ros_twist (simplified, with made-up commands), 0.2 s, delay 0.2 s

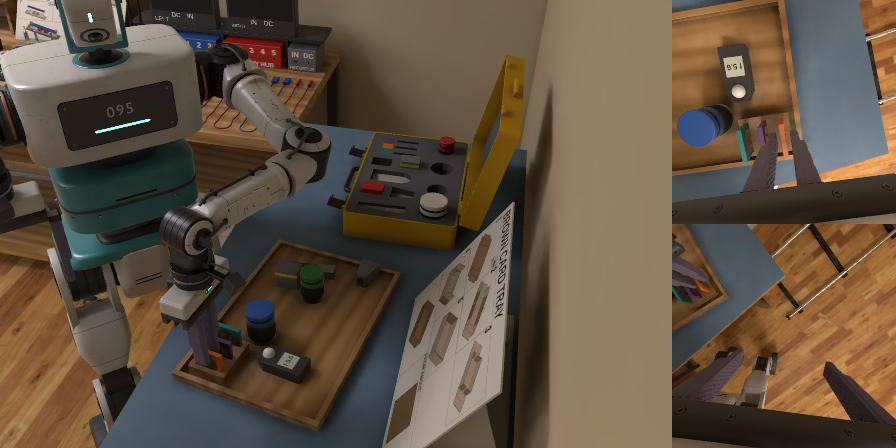R 372 -236 219, 0 0 -100, 0 -100 0, 128. L 498 2 65, 0 0 -100, 61 -79 0, 21. Base. Camera 1299 -187 934, -70 38 -60, 48 88 0

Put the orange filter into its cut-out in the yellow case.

right_twist: {linear: {x: 0.000, y: 0.000, z: 0.000}, angular: {x: 0.00, y: 0.00, z: 0.00}}
right_gripper: {position: 0.128}
left_twist: {linear: {x: 0.000, y: 0.000, z: 0.000}, angular: {x: -0.04, y: 0.02, z: -0.04}}
left_gripper: {position: 0.000}
cmd_vel: {linear: {x: 0.000, y: 0.000}, angular: {z: 0.00}}
